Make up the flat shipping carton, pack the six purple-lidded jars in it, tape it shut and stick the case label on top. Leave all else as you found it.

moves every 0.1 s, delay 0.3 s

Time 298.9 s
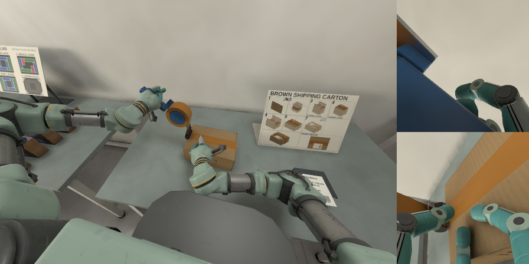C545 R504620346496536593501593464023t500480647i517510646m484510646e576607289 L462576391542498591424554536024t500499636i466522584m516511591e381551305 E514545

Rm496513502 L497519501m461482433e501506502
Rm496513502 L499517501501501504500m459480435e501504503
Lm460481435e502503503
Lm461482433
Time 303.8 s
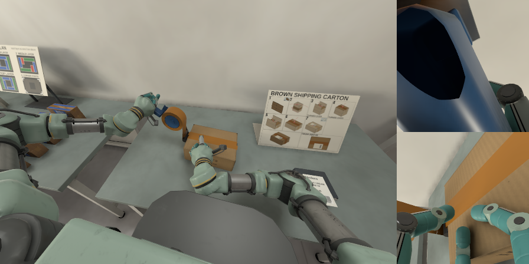C545 R504620346496537593502593463023t500480647i517510646m484510646e577607289 L453586396538500592455587519027t500503637i465522584m517511590e379557302 E514545

L505499499i547464432m465475433
L503505499496499492500t500495498m464474435
Rm494514503 L502511500m462473435
L502517500496499491500t500494498i547465432
Rm493514502 L503520501m463474435
L503521500t500492497
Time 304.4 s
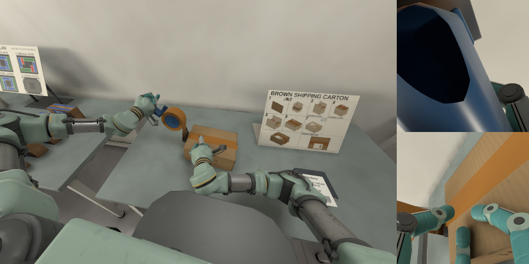C545 R504620346496537593502593463023t500480647i517510647m483510647e577607289 L452586396538500592455588519028t500503638i465523584m517512590e379557302 E514545

Ri507521503 L503520500497499492500t500493497m461474435e507510507
L504515499t500491495m463475435
L505508498497499495500t500490495m461474435
L508499498499498501500t500490495m463475435
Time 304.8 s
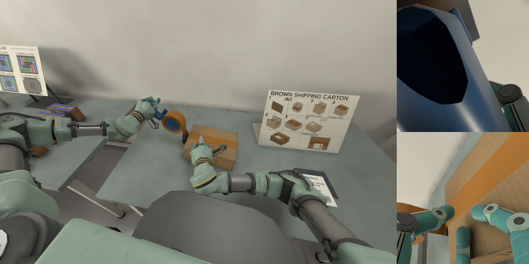C545 R504620346496537593502593463023t500480647i517510647m483510647e577607289 L451592396539500592457589518028t500503638i465523584m517512590e380560303 E514545

L509490497502498508500t500489495i548466431m461475435
L505480497504498514500t500489494m464476433
L499471499505499518500m461475435
L490461500506499521500m463476435
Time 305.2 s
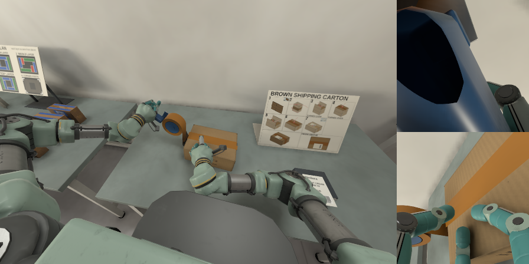C545 R504620346496537593502593463023t500480647i517510647m483510647e576607289 L452595396539500592456588519026t500501637i465523584m517511590e381562304 E514545

Re501502499 L486453501506500523500t500492495m461475436e488472485
L483446502506500523500t500494497m463476436e488469483
Ri508521502m494514503 L483444503506500521500m461475436
L487457502504500515500m463476436
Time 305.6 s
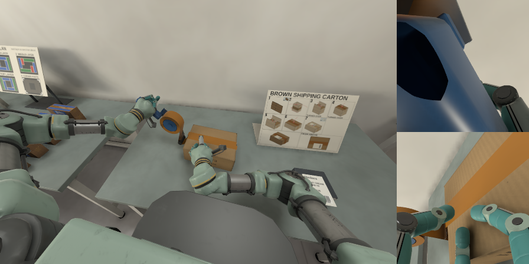C545 R504620346496537593501593463023t500480647i516510647m482510647e576607289 L451587396538501593439575524027t500497635i465523584m517511589e379558303 E514545

Lm461475436
Lm463476436
Rm495514502 L500496500m464477433
Lm461476435
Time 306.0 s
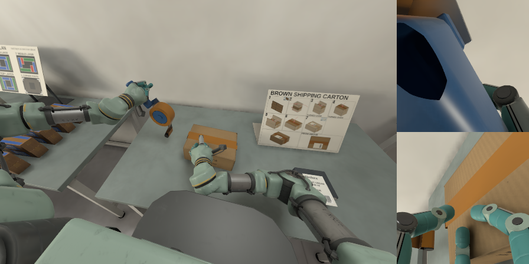C545 R504619346496537593501593463023t500480647i517510647m482510647e576607289 L446572397537503593424559529027t500497635i465523584m517511589e375549297 E514545

Ri509521502 Lm463477435
R501510499 Lm461476436
R501493499 Lm462477436
R504475499e500491505 L502499498498500501500t500492495m461476436
R516469498498500500500e512487504 L510502491497501508500t500493496m462477436e500496500
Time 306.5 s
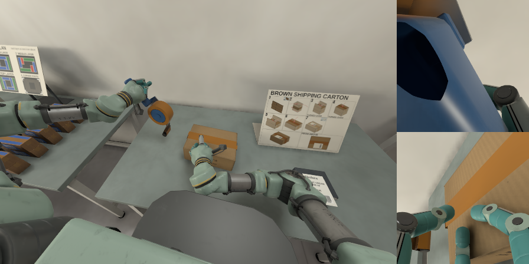C545 R504619346496537593501593463023t500480647i517510647m482510647e576607289 L445570397537503593423557529027t500497636i465523584m517511589e375548296 E514545

R532470498498500500500i505515500m498508500 L520504481495503516500m461476436e500494500
R550476498496500500500i498495499m503492498 L529507473494506524500m462477436e503491503
R562481499494500500500i494483498m504488498 L534509469493509530500i548467431m463478434e505487505
R570482500492500500500i494482498m504488498 L534510469492511534500m461476435e508484508
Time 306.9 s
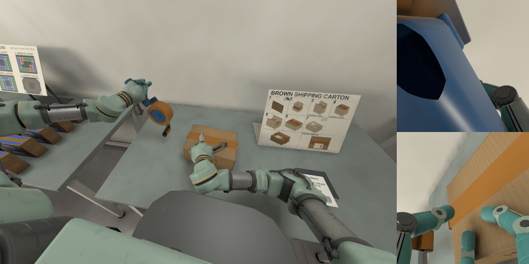C545 R505616345496539592502592461040t500480647i522526649m479522649e576606289 L446571396537504593422556529027t500498635i465522584m517511589e375547295 E514545

R573482500491501500500 L532511471491513536500m463477435e510482510
R574481498490501500500i498495499 L530510473491516537500m461476436e511482511
R574481494489501500500 L530509473491518536500t500496498m462477436e513481513
R574481490488501500500 L528508474492520536500m461476436e516479515
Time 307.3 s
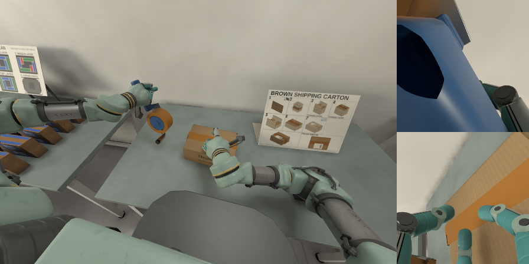C545 R524609345496545589502590455027t500480647i519513647m482512647e597596286 L455575387540523589411531533027t500497635i465522584m517511589e376544297 E514545

R573481486488501500500 L528508475492521535500m462477436e518476517
R572480481487501499500 L527508477492523534500t500496498m461476436e520475518
R571481477487500499500 L526508477492525533500m462477436e525470519
R569481473487500499500 L525508478491526531500m463478434e526472519
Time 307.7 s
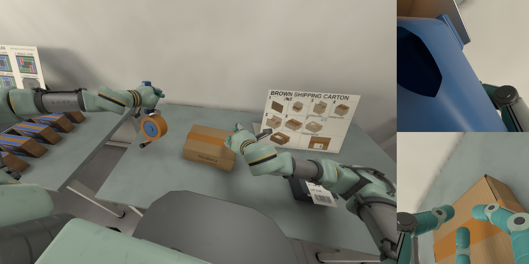C545 R543605344497553585501585447024t500480647i518511646m483510646e612587280 L463579380543542580411504545027t500497635i465522584m517511589e378540299 E514545

R568481469487501500500 L525507478491528530500m461476435e528473520
R566482465487501500500 L525507478491529529500m463477435
R564482462488501500500 L525507478491531527500m461476436
R562483458488501500500 L525507478491532526500t500494496m462477436
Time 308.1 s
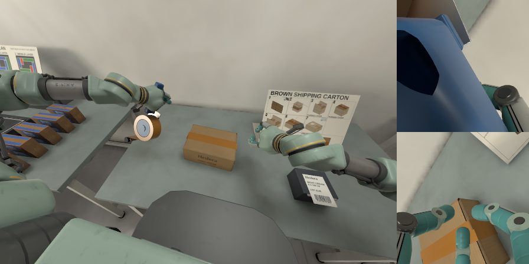C545 R565600338498564577502577436024t500480647i518510646m483510646e630574265 L471583374543562566428479566027t500497635i465522584m517511589e383533304 E514545

R560483456489501500500 L524507479491533524500t500494497m461476436
R558483455490501500500 L525507479491534523500t500495498m462477436
R556483456491500500500 L525508479491535521500t500495498m461476436
R550485460493500500500 L525508478490535519500m462477436
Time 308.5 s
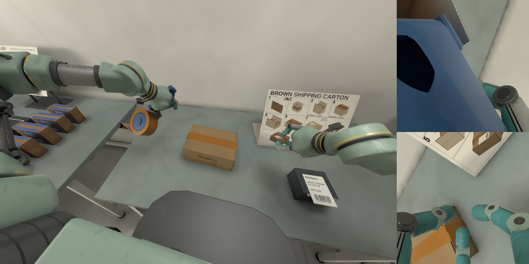C545 R584595327499574568501568426024t500480647i518510646m483510646e641563246 L478586367540578547459469586027t500498636i465522584m517511589e391526309 E514545

R543487466494500499500 L526509478490536517500t500495497m463478434
R528491477 L526509477489537515500m461477435
R515495487 L527510477489538514500m463478435
L528510476488538512500t500495497m461477436
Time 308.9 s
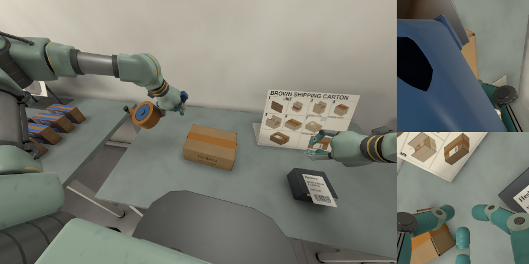C545 R603590313499580559501559420024t500480647i518510646m483510646e646556220 L486590360535591524503474596027t500498636i465522584m517511589e404522317 E514545

L529511475488538510500t500497499m462477436e549507523
L531512473488537507500m461476436e550510522
L532512472488536505500m462477436
L533512472489532504500m461476436
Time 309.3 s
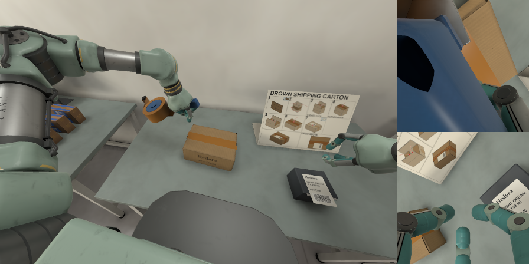C545 R609589309499582557501557418024t500480647i518510646m483510646e646555216 L493593353528596503538486591027t500497635i465522584m517511589e413523323 E514545

L530511473490528502500m462477436
L522508480493519502500m463478434
R499498499 Lm461477435
Lm463478435
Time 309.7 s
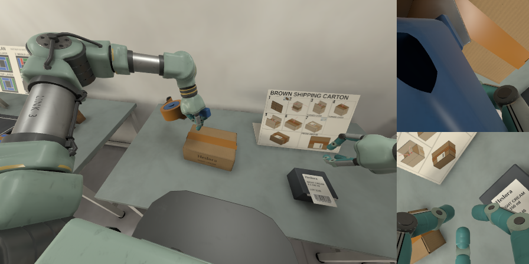C545 R609589308499582557501557418024t500480647i518510646m483510646e645555216 L503597345519596481570500571027t500498636i465522584m517511589e427527329 E514545

Lm461477436
Lt500495497m462478436
Lm461477436
Lm462478436
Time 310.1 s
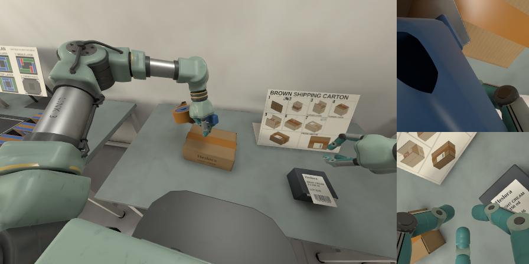C545 R609589308499582557501557418024t500480647i518510646m483510646e645555216 L508600340515595471581505558026t500499636i465522584m517511589e434530331 E514545

Lm461477436
R498499499 Lm462478436
R497499500 Lm463479434
Lm461477435
Lm463478435
Lm461477436
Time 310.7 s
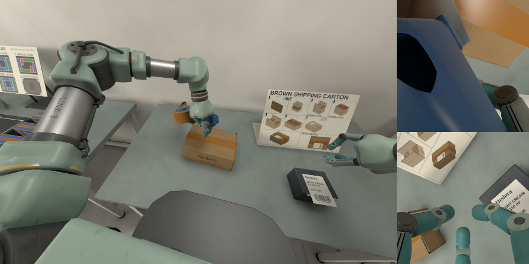C545 R609589308499582557501557418024t500480647i518510646m483510646e645555216 L508600340515594471581506558026t500498636i465522584m517511589e435530331 E514545

Lt500497499m462478436
Lm461477436
Lm462478436
Lm461477436
Lm462478436 B500499499
Lm463478434 B500497498
Lm461477435 B499495496
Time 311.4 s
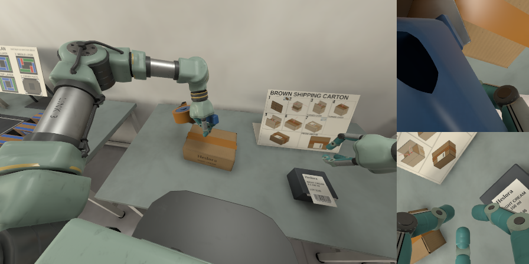C545 R608589309499582557501557418024t500480647i518510646m483510646e645555216 L508600340515595471581505558027t500498636i465522584m517511589e435530331 E514545

Lt500496498m463478435 B499493495
Lm461477436 B499492494
Lt500495497m462478436 B499491493
Lm461477436 B498490492
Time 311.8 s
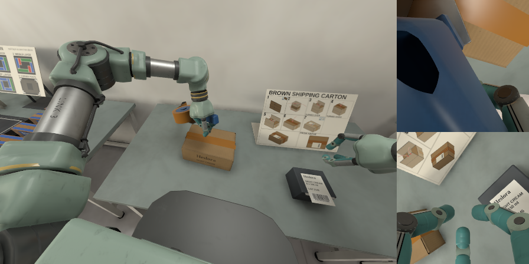C545 R609589309500582557501557418024t500480647i518510646m483510646e645555217 L508600339515594471581505558026t500498636i465522584m517511589e434530331 E514545

Lm462478436 B498489492
Lm461477436 B499489492
Lm462478436 B499489492
Lm463478434 B499489492
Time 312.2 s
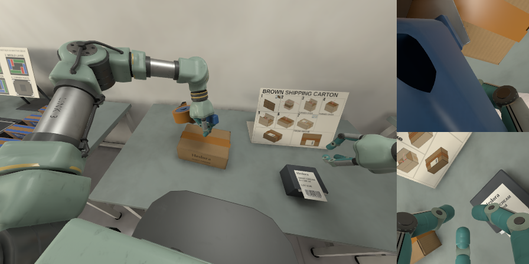C545 R609589309499582557501557418024t500480647i518510646m483510646e645555217 L508600340515594471581505558026t500498636i465522584m517511589e434530331 E514545

Lm461477435 B498490492
Lm463478435 B499491493
Lm461477436 B499492494
Lt500496497m462478436 B499493495
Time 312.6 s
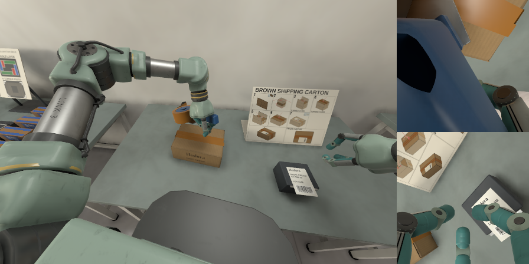C545 R608589309499582557501557418024t500480647i518510646m483510646e645555217 L508600340515595471581505558027t500498636i465522584m517511589e434530331 E514545

Lt500497499m461477436 B499494495
Lm462478436
Lm461477436 B500498499
Lm462478436 B500499499
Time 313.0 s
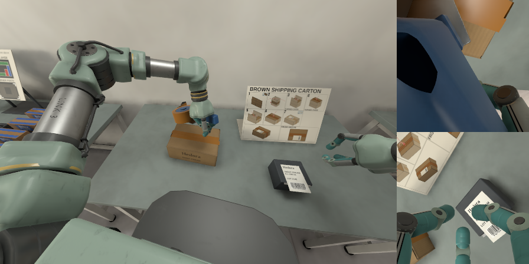C545 R608589309499582557501557418024t500480647i518510646m483510646e645555216 L508600340515595471581505558027t500497635i465522584m517511589e434530331 E514545

Lm463478434 B499498498
Lm461477435 B499497497
Lm463478435 B499495497
Lm461477436 B500493495
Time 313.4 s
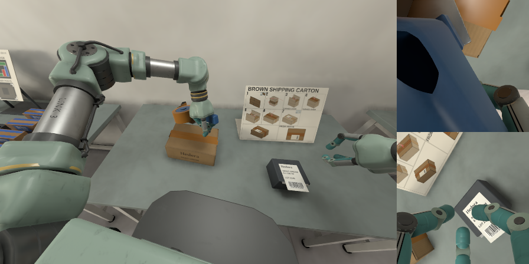C545 R608589309499582557501557418024t500480647i518510646m483510646e646555216 L508600340515594471581505558027t500498636i465522584m517511589e435530331 E514545

Lt500495497m462478436 B499492494
Lm461477436 B499491493
Lm462478436 B498490493
Lm461477436 B499489492
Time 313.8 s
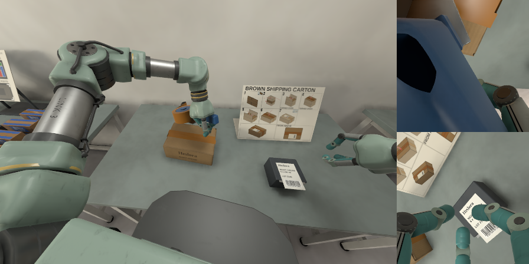C545 R609589309500582557501557418024t500480647i518510646m483510646e646555216 L508600340515595471581505558026t500499637i465522584m517511589e435530331 E514545

Lm462478436 B498489492
Lm463478434 B499489491
Lm461477435 B498489492
Lm463478435 B499490492
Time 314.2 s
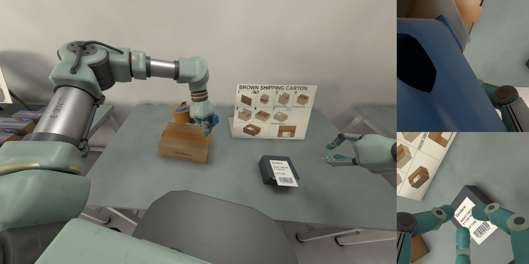C545 R609589309499582557501557418024t500480647i518510646m483510646e645555216 L508600340515595471581505558026t500498636i465522584m517511589e435530331 E514545

Lm461477436 B499491493
Lt500496497m462478436 B499492494
Lt500497499m461477436 B499493495
Lm462478436 B499495496
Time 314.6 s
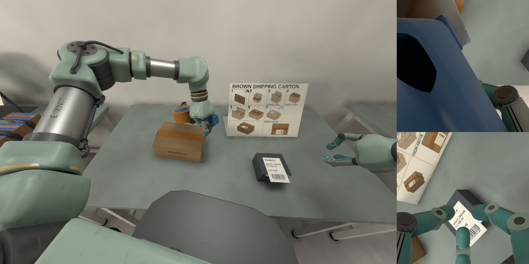C545 R608589309499582557501557418024t500480647i518510646m483510646e645555217 L508600340515595471581505558027t500498636i465522584m517511589e434530331 E514545

Lm461477436 B499496497
Lm462477436
Lm463478434 B500498499
Lm461477435 B500497497
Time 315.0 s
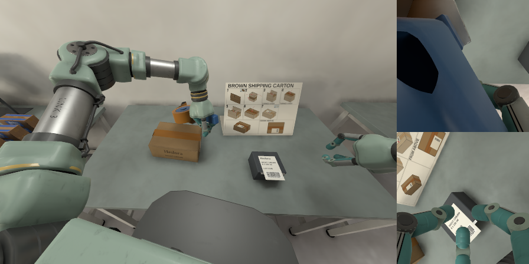C545 R608589309499582557501557418024t500480647i518510646m483510646e645555217 L508600340515595471581506558027t500498636i465522584m517511589e434530331 E514545

Lm463478435 B499494495
Lt500496498m461477436 B499492494
Lt500495497m462478436 B499492494
Lm461477436 B500494496
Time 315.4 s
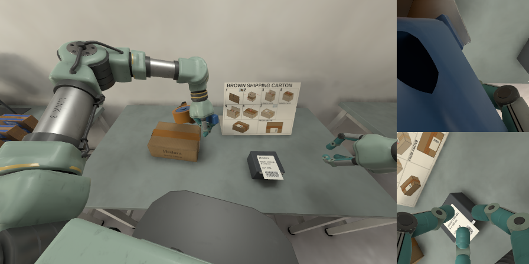C545 R609589309500582557501557418024t500480647i518510646m483510646e646555216 L508600340515594471581505558026t500499637i465522584m517511589e435530331 E514545

Lm462478436
Lm461477436 B500499499
R496498500500500500500 Lm462478436 B500498498
Lm463478434 B501496496
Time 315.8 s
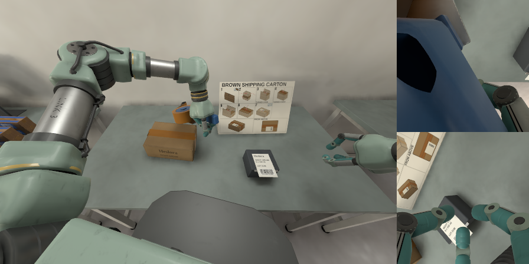C545 R608589309499582557501557418024t500480647i518510646m483510646e644555217 L508600340514595471581506558026t500499636i465522584m517511589e434530332 E514545

Lm461477435 B502494495
L502497498502500501500m463478435 B502492494
Lm461477436 B503491493
Lt500496497m462478436 B503490492
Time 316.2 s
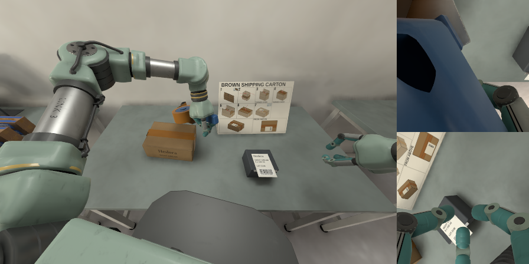C545 R609589309499582557501557418024t500480647i518510646m483510646e646555217 L508600340515594471581505558027t500498636i465522584m517511589e435530331 E514545

Lt500497499m461477436 B503490492
Lm462478436 B503489492
Lm461477436 B503489491
Lm462477436 B503489491
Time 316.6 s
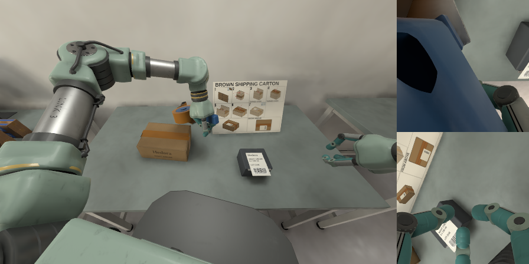C545 R608589309499582557501557418024t500480647i518510646m483510646e645555217 L508600339515595471581505558027t500497635i465522584m517511589e434530331 E514545

Lm463478434 B502490492
Lm461477435 B502491493
Lm463478435 B502492493
Lm461477436 B502493494
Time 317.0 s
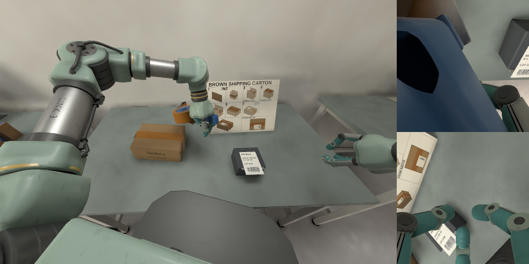C545 R608589309499582557501557418024t500480647i518510646m483510646e645555217 L508600339515595471581505558027t500498636i465522584m517511589e434530331 E514545

Lt500495497m462478436 B502495496
Lm461477436 B501496497
Lm462478436
Lm461477436
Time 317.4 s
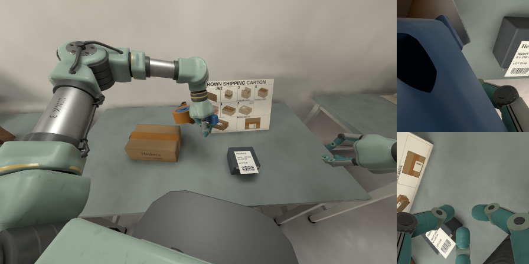C545 R608589309499582557501557418024t500480647i518510646m483510646e645555216 L508600340515595471581505558026t500499637i465522584m517511589e434530331 E514545

Lm462478436 B501499499
Lt500496498m463478434 B501497498
Lm461477435 B502495496
Lm463478435 B502493495
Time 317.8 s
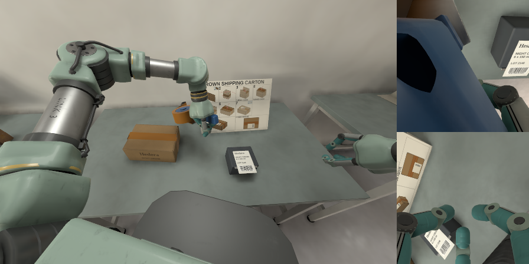C545 R608589309499582557501557418024t500480647i518510646m483510646e645555216 L508600339515595471581505558026t500498636i465522584m517511589e434530331 E514545

Lt500496497m461477436 B502492493
Lm462478436 B502491493
Lt500497499m461477436 B503490492
Lm462477436 B503489492
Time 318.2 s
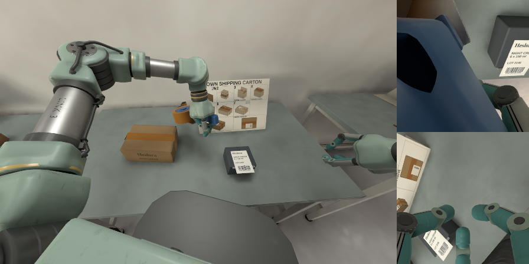C545 R608589309499582557501557418024t500480647i518510646m483510646e646555216 L508600339515594471581505558027t500498635i465522584m517511589e435530331 E514545

Lm461477436 B503489491
Lm462477436 B503490492
Lm463478434 B503490492
Lm461477435 B502490492
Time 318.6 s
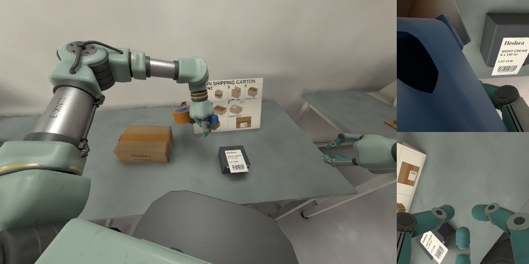C545 R609589309499582557501557418024t500480647i518510646m483510646e645555217 L508600339515595471581505558027t500498636i465522584m517511589e434530331 E514545

Lt500496498m463478435 B502491492
Lm461477436 B502492494
Lt500495497m462478436 B502494495
Lm461477436 B501495496
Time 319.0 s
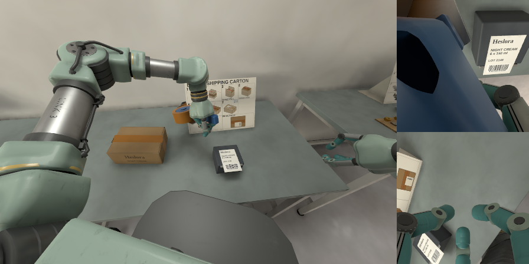C545 R608589308499582557501557418024t500480647i518510646m483510646e645555216 L508600339515594471581505558026t500498636i465522584m517511589e434530331 E514545

Lm462478436 B501497497
Lm461477436
Lm462478436 B501499499
Lm463478434 B501498498
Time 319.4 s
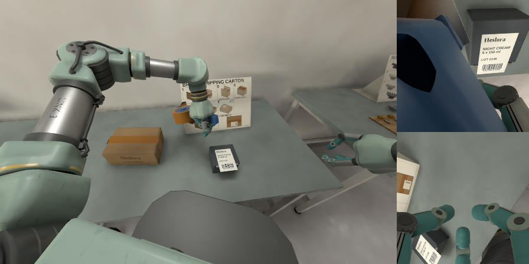C545 R608589309499582557501557418024t500480647i518510646m483510646e645555216 L508600339515595471581505558026t500498636i465522584m517511589e434530331 E514545

Lm461477435 B501496497
Lm463478435 B501495496
Lm461477436 B502493495
Lt500497499m462478436 B502492494
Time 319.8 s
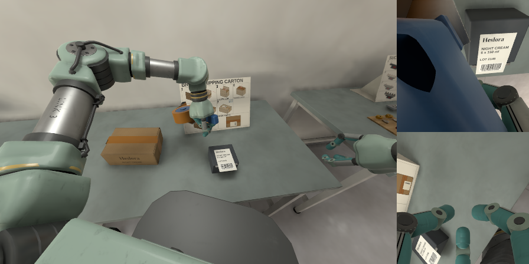C545 R609589309499582557501557418024t500480647i518510646m483510646e646555216 L508600339515594471581505558027t500498635i465522584m517511589e435530331 E514545

Lm461477436 B502490493
Lm462477436 B503490492
Lm461476436 B503489491
Lm462477436 B503490491
